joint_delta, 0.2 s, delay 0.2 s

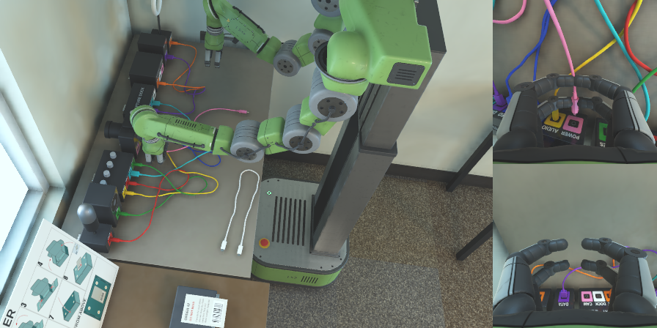R joints 19 -6 32 89 116 153 6, 442 -323 74, 0 0 -100, -1 100 0, 17, tips 18 -17 131, 18 17 130, -18 17 131, -18 -16 131. L joints -5 16 25 55 155 119 56, 565 93 23, -3 -26 -97, -1 97 -26, 0, tips 18 3 128, 18 -6 128, -18 -10 128, -18 11 128. Torso joints 706. Base. Camera 269 993 1337, 0 -57 -82, -99 -11 8

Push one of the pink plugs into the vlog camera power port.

R500500500500500500500501t500500500i500500500m500499500r500499499 L500506495496505492498501t500482485i500528476m500529477r500471478 B500500500
